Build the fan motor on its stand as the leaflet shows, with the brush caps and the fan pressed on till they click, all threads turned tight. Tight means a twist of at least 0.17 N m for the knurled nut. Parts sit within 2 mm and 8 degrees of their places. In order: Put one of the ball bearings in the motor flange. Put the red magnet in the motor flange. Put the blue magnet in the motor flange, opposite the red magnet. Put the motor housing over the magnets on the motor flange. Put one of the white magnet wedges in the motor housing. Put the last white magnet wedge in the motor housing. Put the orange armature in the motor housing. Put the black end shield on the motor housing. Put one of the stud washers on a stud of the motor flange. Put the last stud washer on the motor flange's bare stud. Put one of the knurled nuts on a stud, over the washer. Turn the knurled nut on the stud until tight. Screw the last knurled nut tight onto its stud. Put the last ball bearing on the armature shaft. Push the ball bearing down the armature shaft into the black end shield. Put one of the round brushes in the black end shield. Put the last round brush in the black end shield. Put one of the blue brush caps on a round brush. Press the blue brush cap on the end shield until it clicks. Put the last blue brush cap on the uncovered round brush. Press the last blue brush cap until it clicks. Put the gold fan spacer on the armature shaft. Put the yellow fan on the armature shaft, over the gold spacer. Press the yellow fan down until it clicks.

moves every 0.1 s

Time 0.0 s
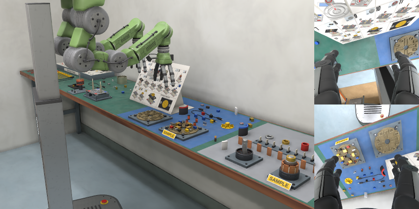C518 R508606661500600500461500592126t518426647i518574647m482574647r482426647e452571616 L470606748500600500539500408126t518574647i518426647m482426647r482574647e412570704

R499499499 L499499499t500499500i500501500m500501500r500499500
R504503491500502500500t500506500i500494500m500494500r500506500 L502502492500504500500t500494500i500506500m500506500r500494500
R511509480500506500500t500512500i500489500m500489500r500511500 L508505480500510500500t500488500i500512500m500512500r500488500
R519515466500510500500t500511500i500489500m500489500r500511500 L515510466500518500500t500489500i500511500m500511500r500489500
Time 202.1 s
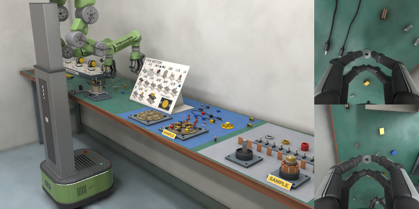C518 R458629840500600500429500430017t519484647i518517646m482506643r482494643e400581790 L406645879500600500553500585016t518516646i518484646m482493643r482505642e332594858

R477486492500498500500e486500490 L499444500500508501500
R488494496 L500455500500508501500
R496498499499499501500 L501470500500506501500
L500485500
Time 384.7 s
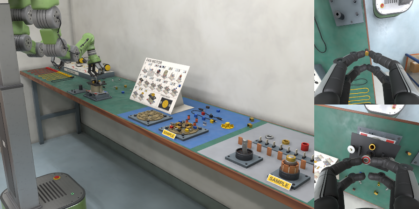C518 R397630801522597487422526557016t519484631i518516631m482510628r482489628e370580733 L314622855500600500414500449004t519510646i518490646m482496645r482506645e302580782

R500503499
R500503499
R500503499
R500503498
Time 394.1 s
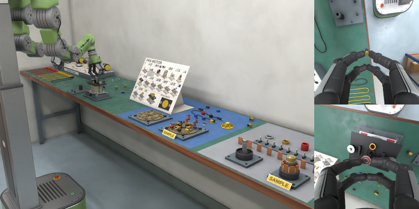C518 R398631801522597487422525558016t518484631i518516631m482506626r482494626e370580734 L314621855500600500414500449004t519510646i518490646m482496645r482506645e302580782

R500503498
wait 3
R500502498
R499501498
R498501498
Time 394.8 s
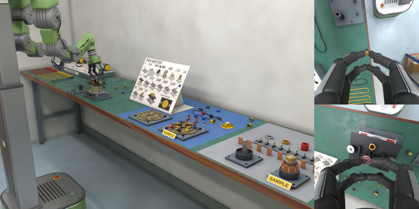C518 R398631801522597487422525558016t518484631i518516631m482506626r482494626e370580734 L314622855500600500414500449004t519510646i518490646m482496645r482506645e302580782

R498500498t501507496i499490496m500498499r500502499
R498500498t500502499i500496499m500499500r500501500
Rt500499500i500501500m500501500r500499500
Rt500498500
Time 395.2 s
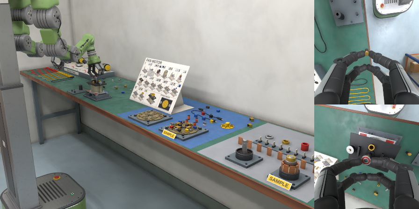C518 R397631801522597487422526557017t518484630i518516631m482507626r482493626e370580733 L314622855500600500414500449004t519510646i518490646m482496645r482506645e302580782

Rt500498500i500502500m500502500r500498500
hold
R500499499t500498500i500502500m500502500r500498500
Rm500506501r500494501
Rt500499500m500508503r500492503
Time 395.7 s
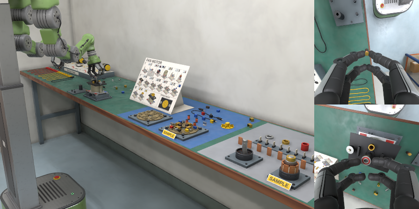C518 R397631801522597487422526557022t518481630i518519631m482510627r482490627e370580733 L314622855500600500414500449004t519510646i518490646m482496645r482506645e302580782

Rm500507503r500493503
Rm500505503r500495503
Rt500501500
Rt500499500i500501500m500503501r500497501
Rt500498500i500502499m500503500r500497500
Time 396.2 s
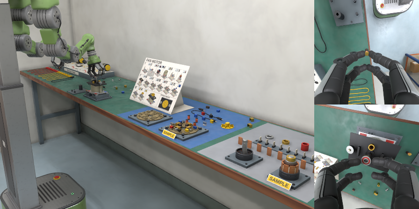C518 R397631801522597487422526557022t518481630i518519631m482518630r482482630e370580733 L314622855500600500414500449004t519510646i518490646m482496645r482506645e302580782

Rm500503500r500497500
Ri500501500
Rt500498500i500502500m500502500r500498500
Ri500502500m500502500r500498500
Ri500502500m500502500r500498500
hold
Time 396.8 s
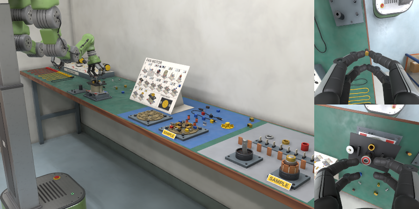C518 R397631801522597487422526557029t518478630i518522630m482522630r482478630e370580733 L314622855500600500414500449004t519510646i518490646m482496645r482506645e302580782

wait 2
R500495498
R500491498
R501487498503504504500
R501486498505508508500
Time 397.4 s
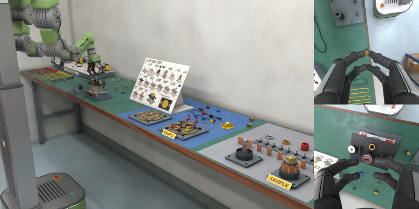C518 R397628801520597488423523559029t518477630i518523630m482523630r482477631e370579733 L314622855500600500414500449004t519510646i518490646m482496645r482506645e302580782

R502488497506512510500
R502490496506514510500
R502493496506513510500
R502495497506511510500
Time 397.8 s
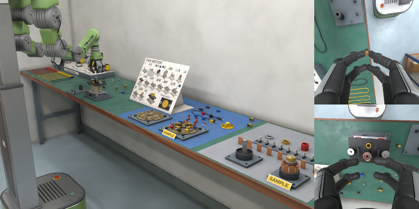C518 R397624800504600495433507574029t518477630i518523630m482523630r482477631e374580731 L314622855500600500414500449004t519510646i518490646m482496645r482506645e302580782

R501498497504507506500
hold
R499499499
hold
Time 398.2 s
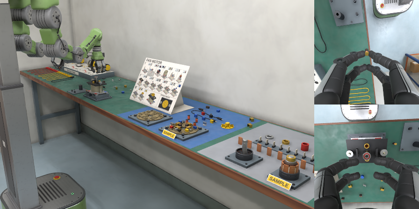C518 R398623800499600498437501578029t518477630i518523630m482523630r482477631e376581730 L314622855500600500414500449004t519510646i518490646m482496645r482506645e302580782

hold
hold
Rt500498502i500502502m500502502r500498502
Rt500487511i500513511m500513511r500487511
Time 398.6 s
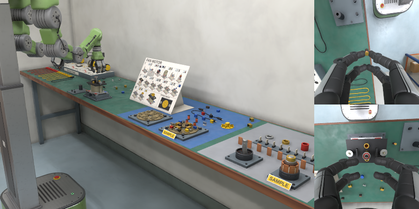C518 R397623800499600498437501578032t518476632i518524632m482524632r482476632e376581730 L314622855500600500414500449004t519510646i518490646m482496645r482506645e302580782

Rt500470517i500531517m500531517r500469517
Rt500460513i500539513m500539513r500461513
Rt501464504i500533505m500532505r500468505
Rt501478499i500522499m500522499r500478499
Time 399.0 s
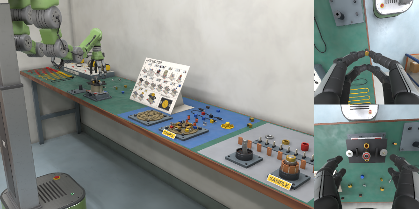C518 R397623800499600498437501578119t518431648i518566648m482566648r482434648e376581730 L314622855500600500414500449004t519510646i518490646m482496645r482506645e302580782

hold
Lm500516491r500484492
Li500519491
Rt500509500i500494500m500494500r500506500
Rt500513500i500488500m500488500r500512500
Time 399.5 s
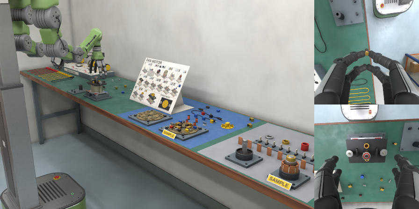C518 R397623800499600498437501578126t519428647i518572647m482572647r482428647e376581730 L314622855500600500414500449004t519510646i518490646m482496645r482506645e302580782

Rt500512500i500488500m500488500r500512500
Rt500508500i500489500m500489500r500511500
Rt500506500i500489500m500488500r500511500 Lm500517491r500483492
R500500498t500504500i500488500m500488500r500511500
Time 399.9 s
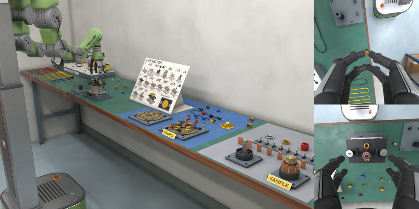C518 R397623800499600498437501578098t519442647i518556647m482556647r482444647e376581730 L314622855500600500414500449004t519510646i518490646m482496645r482506645e302580782

Rt500505500i500489500m500489500r500511500
Rt500507500i500488500m500488500r500511500
Rt500508500i500488500m500488500r500512500
Rt500509500i500488500m500488500r500512500
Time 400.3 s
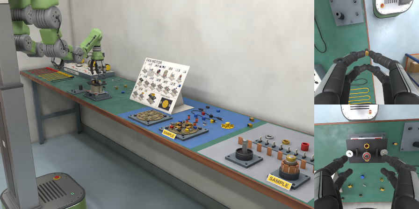C518 R398624800499600498437501578076t519450647i518542647m482541647r482457647e376581730 L314622855500600500414500449004t519510646i518490646m482496645r482506645e302580782

Rt500509500i500488500m500488500r500512500
Rt500509500i500488500m500488500r500512500
Rt500509500i500488500m500488500r500512500
R500500499t500512500i500487500m500488500r500513500
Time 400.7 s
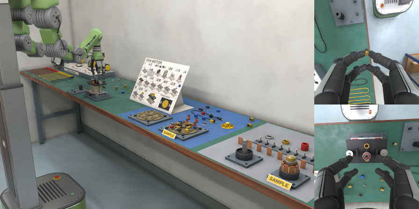C518 R398624800499600498437501578050t519462647i518527647m482527647r482472647e376581730 L314622855500600500414500449004t519510646i518490646m482496645r482506645e302580782

Rt500512500i500487500m500487500r500513500
Rt500513500i500489500m500489500r500512500
Rt500513500i500494500m500494500r500506500
Rt500513500i500496500m500496500r500504500
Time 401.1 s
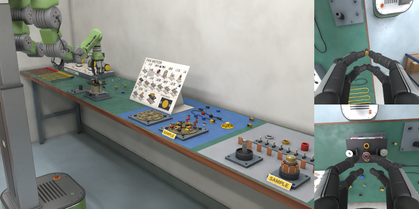C518 R398624800499600498437501578021t519478647i518514647m482514647r482485647e376581730 L314622855500600500414500449004t519510646i518490646m482496645r482506645e302580782

Rt500503499i500494498m500494498r500506498
Rt500504497i500490496m500490496r500510496
Rt500502500i500499500m500499500r500501500
Rt500506499i500497499m500497499r500503499
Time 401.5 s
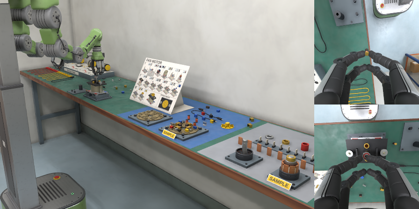C518 R398624800499600498437501578007t519484645i518507645m482508645r482492645e376581730 L314622855500600500414500449004t519510646i518490646m482496645r482506645e302580782

R499500498t500506499i500496499m500496499r500504499
Rt500500501i500504501m500504501r500496501
Rt500499502r500495502
R500499499
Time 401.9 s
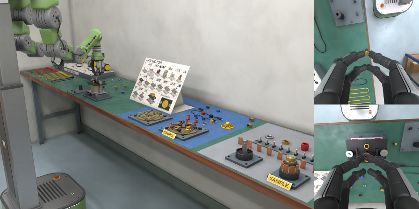C518 R397624800499600498437501578006t519488647i518510646m482510646r482490646e376581730 L314622855500600500414500449004t519510646i518490646m482496645r482506645e302580782

hold
hold
R500500498
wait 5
R500500499
hold
hold
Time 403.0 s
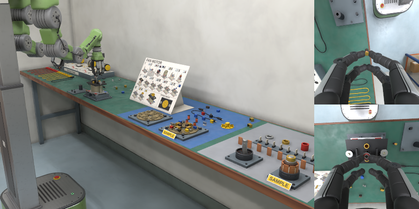C518 R398624800499600498437501578008t519488647i518512646m482512646r482488647e376581730 L314622855500600500414500449004t519510646i518490646m482496645r482506645e302580782

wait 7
R500501499501500500500
R500502499502500499500
R500502498
R500501498
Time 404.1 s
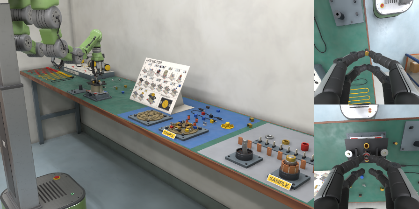C518 R398625800500600499437500578008t519488647i518512646m482512646r482488647e375582729 L314622855500600500414500449004t519510646i518490646m482496645r482506645e302580782

R500502499
R500502499
R500503499
R500505498
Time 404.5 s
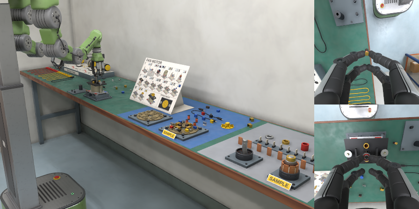C518 R398626800499600500437500578008t519488647i518511646m482512646r482488647e376583729 L314622855500600500414500449004t519510646i518490646m482496645r482506645e302580782

R500506498t500500499i500501501
R500508497
R500510497i500502502
R500511497
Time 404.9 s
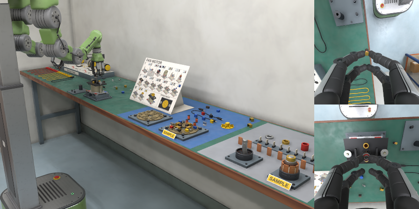C518 R398626800499600500437500578008t519488646i518511645m482512646r482488647e376583729 L314621855500600500414500449004t519510646i518490646m482496645r482506645e302580782

R500513497i500502501m500499500r500501499
R500514497t500503499i500496499m500494498r500506497
Rt500504499i500494498m500492497r500508497
hold
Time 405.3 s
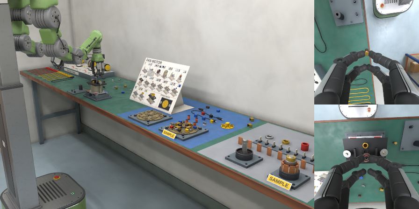C518 R398626801499600500437499578006t519489645i518511644m482508645r482493645e376583730 L314621855500600500414500449004t519510646i518490646m482496645r482506645e302580782

Ri500494499r500504499
hold
R500512495
R500513495
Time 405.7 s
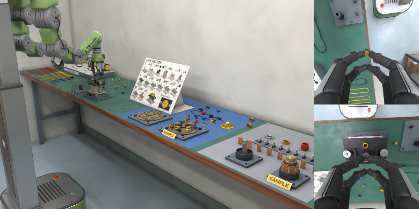C518 R398627801499600500437499578004t519489645i518509643m482507644r482494645e376583730 L314622855500600500414500449004t519510646i518490646m482496645r482506645e302580782

R500514495
R500515494
R500517494
R500517494
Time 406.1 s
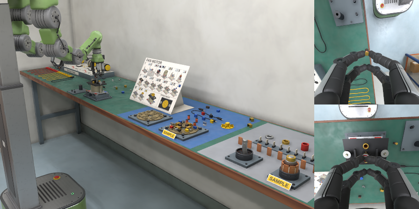C518 R397627800499600500437499578001t519488645i518505641m482507644r482494645e376583729 L314621855500600500414500449004t519510646i518490646m482496645r482506645e302580782

R501516494
R501517494e497506493
R501518494e497507493
Re497508493
